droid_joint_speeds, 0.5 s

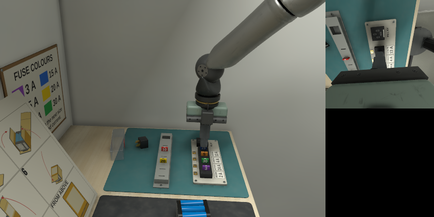R joints 8 37 -20 100 17 45 55, 531 -202 44, 1 0 -100, -100 0 -1, 0. Torso joints 513. Camera 603 585 464, 6 -93 -37, -100 -7 1

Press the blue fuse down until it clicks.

[0.00, -0.08, -0.02, -0.01, 0.01, 0.07, 0.04, 0.65, 0.001]
